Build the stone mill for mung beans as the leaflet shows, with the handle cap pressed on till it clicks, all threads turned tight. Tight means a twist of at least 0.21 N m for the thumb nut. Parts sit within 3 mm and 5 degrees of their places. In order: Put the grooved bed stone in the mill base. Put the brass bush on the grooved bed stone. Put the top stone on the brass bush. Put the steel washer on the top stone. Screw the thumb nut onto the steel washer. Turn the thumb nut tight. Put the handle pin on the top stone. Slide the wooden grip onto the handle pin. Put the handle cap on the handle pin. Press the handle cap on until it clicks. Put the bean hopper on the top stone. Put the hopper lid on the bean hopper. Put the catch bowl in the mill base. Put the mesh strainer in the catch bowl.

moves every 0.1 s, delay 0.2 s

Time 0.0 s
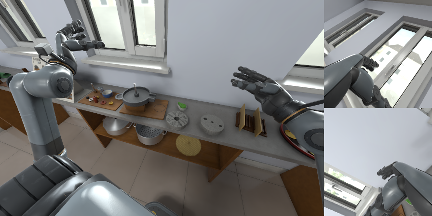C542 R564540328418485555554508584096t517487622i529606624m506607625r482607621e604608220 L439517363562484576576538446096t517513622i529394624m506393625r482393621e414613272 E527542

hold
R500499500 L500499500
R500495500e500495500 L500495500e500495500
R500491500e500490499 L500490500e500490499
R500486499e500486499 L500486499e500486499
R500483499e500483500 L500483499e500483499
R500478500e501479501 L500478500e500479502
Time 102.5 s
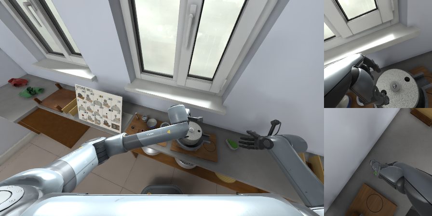C550 R616651318435558550567574501009t571587586i530609619m506616626r482610620e611595204 L541637333526596488481492402050t516496625i527410627m506450600r487460566e440607283 E500550

Lm500484500
Lt500501500
hold
L499500500t500497501i500502501m500503500
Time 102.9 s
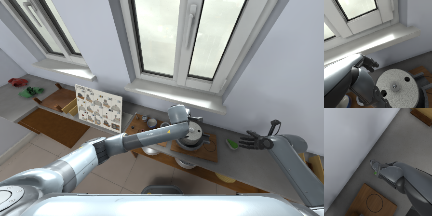C550 R616651318435558550567574501009t571587586i530609619m506616626r482610620e611595204 L541637333526596488481492402096t517513622i529394623m506395625r487460566e440607283 E500550

L493503499501500501500t500492502i499508501m500509500
L485508499501501502500t500487502i499511501m500512500e486499498
L476513498502503503500i499511500m500512500e477498496
L468517499503505504500t500489500i499511500m500512500
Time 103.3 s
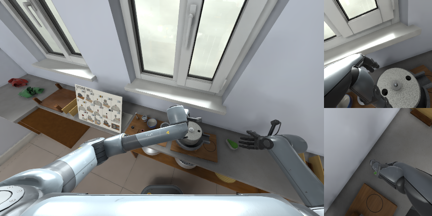C550 R616651318435558550567574501009t571587586i530609619m506616626r482610620e611595204 L538638333525596488481493402091t517508623i528400625m506400625r487460566e439607282 E500550

L462520498503505506500t500491499i499512500m500512500
L460521497503505506500t500490499i499511500m500510500
L462524497503505506500t499496500i500505500m500505500
L464528498503505506500t499495500i500503500m500503500
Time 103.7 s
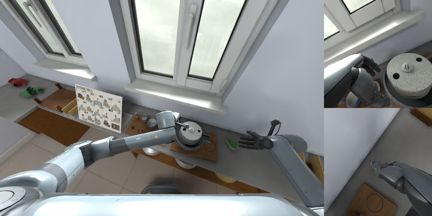C550 R616651318435558550567574501009t571587586i530609619m506616626r482610620e611595204 L524646332517598491475495403062t517493624i527415625m506415625r487460566e427606279 E500550

L469531499503505506500t500498500e478496489
L472535498504505506500t500494500i500503500m500503500r500500498e482496490
L475537498503505505500t500501500i500501500m500501500r500500501
L479538499503505505500t500496500i500502500m500502500r500501500
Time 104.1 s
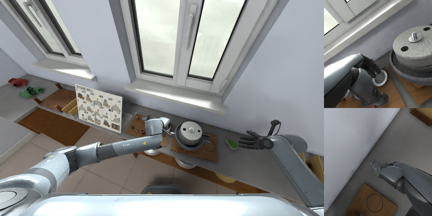C550 R616651318435558550567574501009t571587586i530609619m506616626r482610620e611595204 L508659331508600495468498405052t517488623i527420625m506419625r487460566e415605273 E500550

L485535499502503504500t500499500i500499500m500499500r500500501
L492530499501502502500t500499500
L497522500t500501500i500499500
L499515500
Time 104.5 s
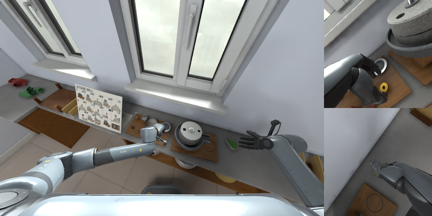C550 R616651318435558550567574501009t571587586i530609619m506616626r482610620e611595204 L500675330501600498462499408049t517486624i527421625m506421625r487460567e412606268 E500550

L500507499
hold
hold
hold
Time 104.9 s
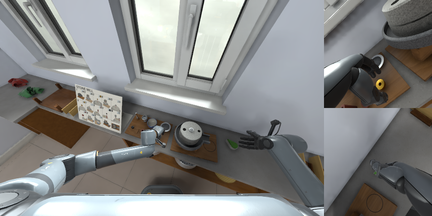C550 R616651318435558550567574501009t571587586i530609619m506616626r482610620e611595204 L499681330501600499461499408050t517486624i527420625m506420625r487460567e413608267 E500550

L499502504
L498505508500500501500
L497509511
L496513512
L497515508
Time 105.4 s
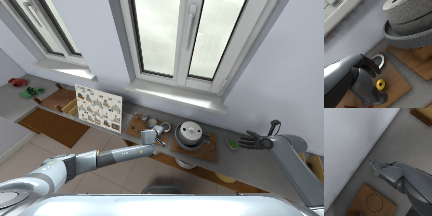C550 R616651318435558550567574501009t571587586i530609619m506616626r482610620e611595204 L499682332500600499461499408050t517486624i527420625m506420625r487460567e414608267 E500550

L499515503e506502502
L499512500
L499507500
L500503500
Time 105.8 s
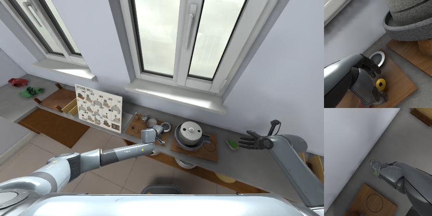C550 R616651318435558550567574501009t571587586i530609619m506616626r482610620e611595204 L498688335500600498461499408050t517486624i527420625m506420625r487460567e417609269 E500550

hold
hold
L500500500t500497500i500503500m500503500
Lt500495500i500505500m500505500
Lt500495500m500505500
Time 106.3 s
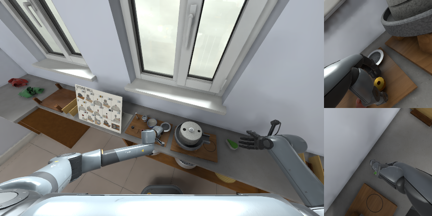C550 R616651318435558550567574501009t571587586i530609619m506616626r482610620e611595204 L498690335500600499461499408050t517486624i527420625m506420625r487460567e417609268 E500550

Lt500496500i500505500m500505500
Lt500496500i500505500m500505500
Lt500496500i500505500m500505500
Lt500496500i499505500m500505500
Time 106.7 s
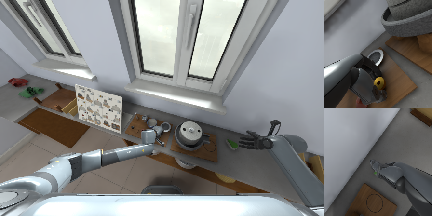C550 R616651318435558550567574501009t571587586i530609619m506616626r482610620e611595204 L498690335500600499461499408038t517481624i526426625m506426625r487460567e418609268 E500550

Lt500496500i499505500m500505500
Lt500496500i499505500m500505500
Lt500499500i499506500m500505500
Lt500499500i500502500m500501500
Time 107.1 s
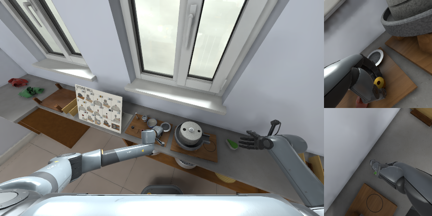C550 R616651318435558550567574501009t571587586i530609619m506616626r482610620e611595204 L498690335500600499461499408028t517477624i525432625m506433625r487460567e418609268 E500550

Lt501494499i500502499m500501499r500500499
Lt501488497i500503498m500502498r500500497
Lt501487497i500505498m500504498
Lt501489498r500500497
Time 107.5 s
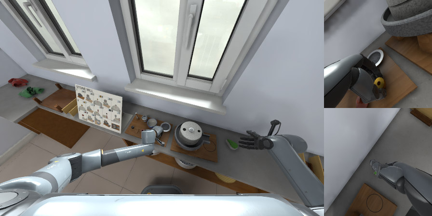C550 R616651318435558550567574501009t571587586i530609619m506616626r482610620e611595204 L498690335500600499461499408027t517477624i525434625m506434625r487460566e418609268 E500550

Li499507498m500506498r500500497
Lr500500497
Li499507499r500500497
hold
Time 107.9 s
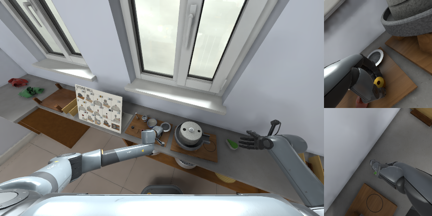C550 R616651318435558550567574501009t571587586i530609619m506616626r482610620e611595204 L498690335500600499461499408025t517475623i525433624m506434624r487460562e418609268 E500550

L500499500m500504499r500499497
L500493500t501491498i500505499
L500485500r500499498
L502475500r500499498
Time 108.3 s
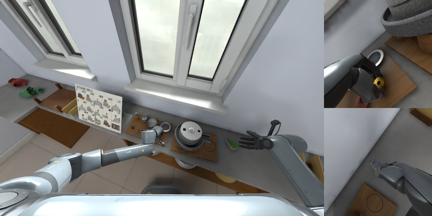C550 R616651318435558550567574501009t571587586i530609619m506616626r482610620e611595204 L498690335500600499461499408025t517476624i525434625m506434624r487459559e417609268 E500550

L505467499500499500500t501490498
L512461498500498500500t501489497i500506498r500499499
L518458498500498501500e502493513
L521456498500498501500t501489498e506493516
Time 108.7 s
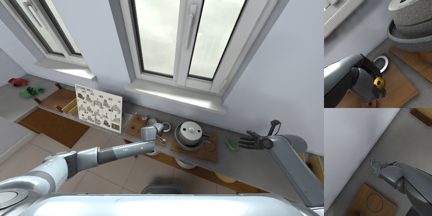C550 R616651318435558550567574501009t571587586i530609619m506616626r482610620e611595204 L500678335500600499462499407025t517476624i525434625m506434624r486458556e415607269 E500550

L522458497499498500500e509496514
L525459497500497500500e515498514
L529462496500497500500e521499516
L535466496500498500500
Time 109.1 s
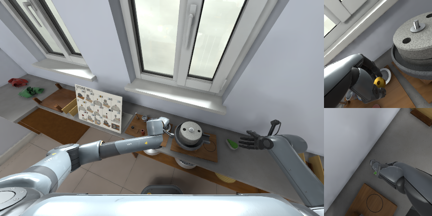C550 R616651318435558550567574501009t571587586i530609619m506616626r482610620e611595204 L509659334500600499466499406025t517475624i525433625m506434625r486457556e416604275 E500550

L538472496500498500500
L541476496500498500500
L543480495499497500500
L545483494
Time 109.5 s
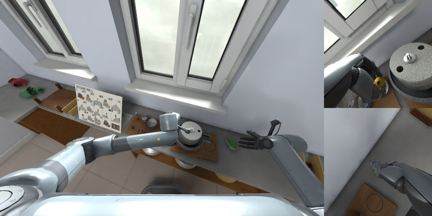C550 R616651318435558550567574501009t571587586i530609619m506616626r482610620e611595204 L524645333500600499469499405025t517475624i525433625m506434625r486457556e428605282 E500550

L543486494500498500500e542494511
L537492495501498500500e536493508
L529498496
L516505498500499500500
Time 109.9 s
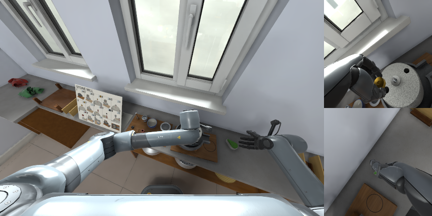C550 R616651318435558550567574501009t571587586i530609619m506616626r482610620e611595204 L544638330500600498473498404025t517475624i525433625m506434625r486457556e447604287 E500550

L505509499
L500507500
hold
L500500500
